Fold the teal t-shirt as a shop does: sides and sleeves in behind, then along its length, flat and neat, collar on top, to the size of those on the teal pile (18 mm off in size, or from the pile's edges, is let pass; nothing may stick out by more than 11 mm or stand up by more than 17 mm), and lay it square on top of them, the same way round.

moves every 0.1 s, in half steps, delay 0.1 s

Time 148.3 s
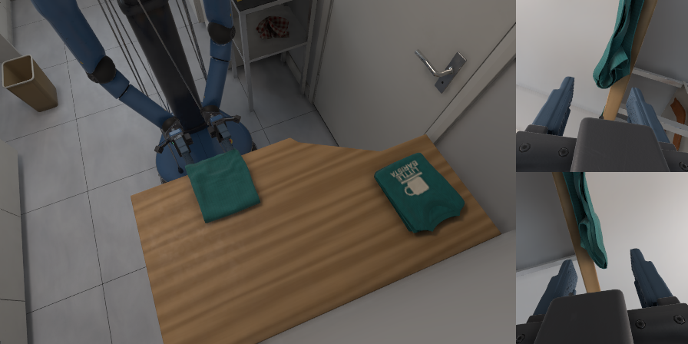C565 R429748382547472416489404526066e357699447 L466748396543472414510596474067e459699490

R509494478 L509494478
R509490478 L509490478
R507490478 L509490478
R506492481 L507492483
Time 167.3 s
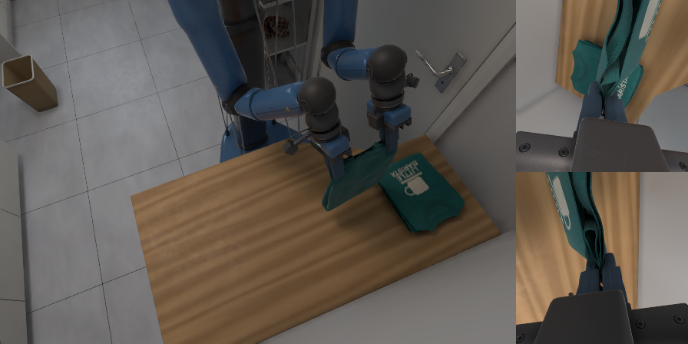C565 R550678332531589468543457421008e486677392 L586678351527590466457543580008e560676433

B530532507
B528530507
B525528506
B523526505
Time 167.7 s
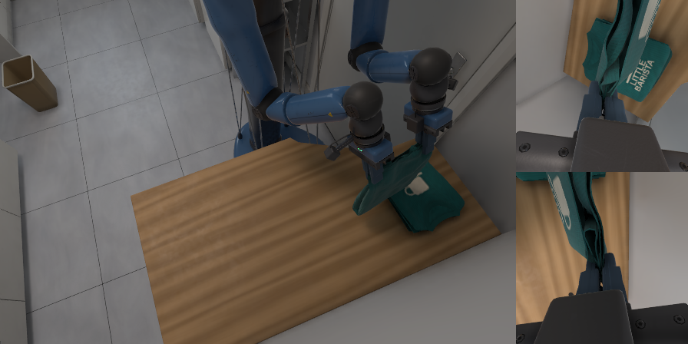C565 R569678329531590468544457422008e501677389 L604678349528590467456543579008e575676430

B521522505
B518519504
B515516504
B512513503
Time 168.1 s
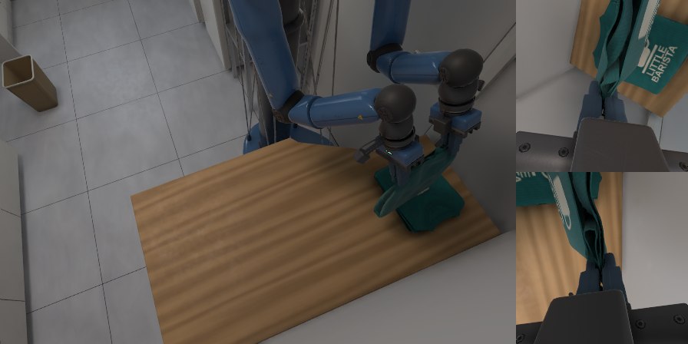C565 R585678328532590469545457422008e518677385 L619678348528590467455543578008e591676428

B508509502
B505506501
hold
hold
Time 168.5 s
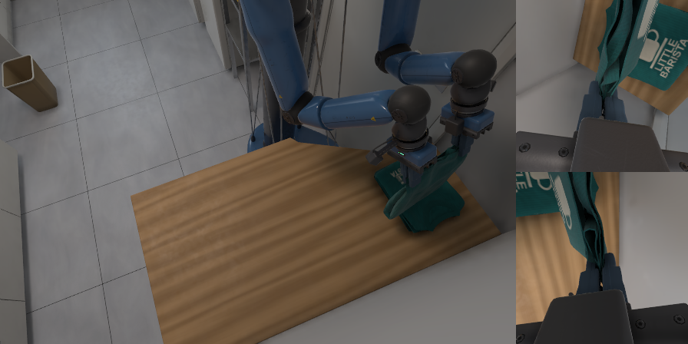C565 R589678327532590469546457422008e522677385 L624678348528590467454543578008e595676428

hold
hold
hold
hold
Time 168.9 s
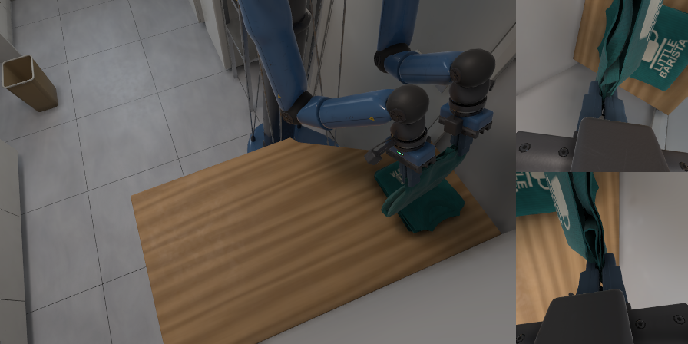C565 R588678327532589469546456422008e522677385 L623678348529590467454543578008e595676428

hold
hold
hold
hold
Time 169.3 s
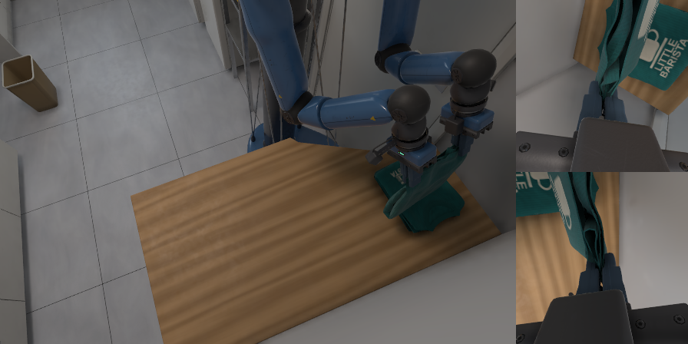C565 R588678327532589469546457422008e522677385 L623678348528590467454543578008e595676428

hold
hold
hold
hold
hold
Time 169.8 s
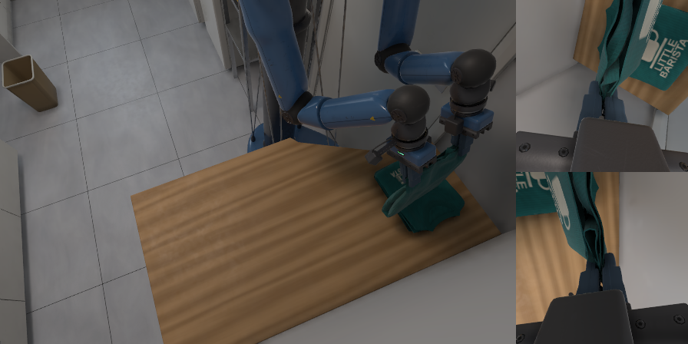C565 R588678327532589469546457422008e522677385 L623678348528590467454543578008e595676428

hold
hold
hold
hold
